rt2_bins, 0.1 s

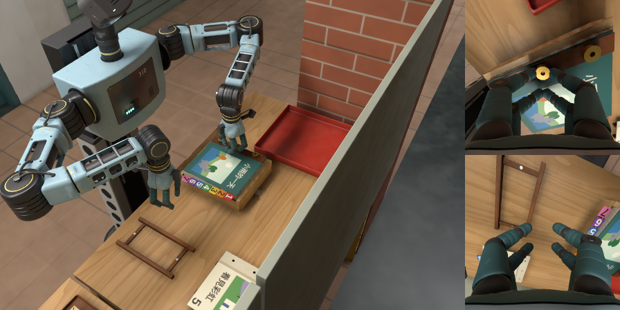R 377 -195 153, 1 0 -100, -32 95 0, 30, tips 19 -23 131, 19 23 131, -19 23 131, -19 -24 131. L 390 121 91, -1 0 -100, 92 -40 0, 15, tips 19 16 130, 19 -15 131, -19 -5 128, -19 7 128. Base. Camera 955 -671 1048, -41 57 -71, 84 54 -5

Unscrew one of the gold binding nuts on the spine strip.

0 128 128 128 128 128 128 187 128 128 128 128 128 128 128 128 128 128 128 128 131 128 128 128 127 174 254 128 128 128 128 128 128 128 128 128 128 128 128 128 128 128
